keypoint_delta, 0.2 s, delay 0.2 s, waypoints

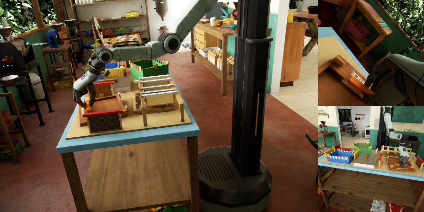R -400 477 1175, -4 99 12, -94 0 -33, 12, tips 20 38 148, 30 69 149, 8 69 150, -13 50 69. Base. Camera 1403, -3 40 91, 100 8 0

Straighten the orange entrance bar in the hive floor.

R497495503494502480516502488t501510497i499496499m500495498r500502499 B500500500
